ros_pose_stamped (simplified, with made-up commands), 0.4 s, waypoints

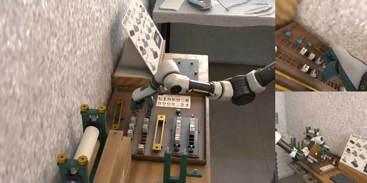R 556 -476 930, -1 1 -100, 85 -52 -2, 15, tips 15 26 124, 15 69 126, 6 43 73, -10 40 66, -22 39 60. Base. Camera 1086 721 1874, -33 -77 -54, -92 40 -1
pose: {position: {x: 0.5562, y: -0.4758, z: 0.9305}, orientation: {x: -0.872, y: -0.489, z: 0.001, w: 0.008}}
gripper: {position: 0.0152}
thumb: {thumb_x: 0.0149, thumb_y: 0.0256, thumb_z: 0.1240}
index: {index_x: 0.0150, index_y: 0.0687, index_z: 0.1256}
middle: {middle_x: 0.0063, middle_y: 0.0429, middle_z: 0.0735}
ring: {ring_x: -0.0098, ring_y: 0.0404, ring_z: 0.0659}
little: {little_x: -0.0216, little_y: 0.0389, little_z: 0.0595}
base: {forward: 0.0000, left: 0.0000, turn_left: 0.000}

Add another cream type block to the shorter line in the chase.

pose: {position: {x: 0.5841, y: -0.5009, z: 0.9176}, orientation: {x: -0.872, y: -0.490, z: 0.000, w: 0.003}}
gripper: {position: 0.0148}
thumb: {thumb_x: 0.0149, thumb_y: 0.0252, thumb_z: 0.1240}
index: {index_x: 0.0145, index_y: 0.0686, index_z: 0.1255}
middle: {middle_x: 0.0061, middle_y: 0.0436, middle_z: 0.0740}
ring: {ring_x: -0.0098, ring_y: 0.0404, ring_z: 0.0658}
little: {little_x: -0.0214, little_y: 0.0389, little_z: 0.0597}
